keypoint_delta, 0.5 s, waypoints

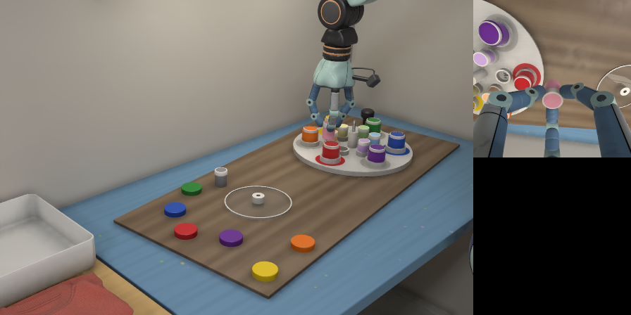R 217 486 1286, -2 100 -1, -89 -2 -46, 23, tips 0 -19 146, 17 10 145, -17 10 146. Base. Camera 628, 1 41 91, 100 -1 0

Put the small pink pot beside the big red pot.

R548535594488499497515500509t500516492i481488489m519488489
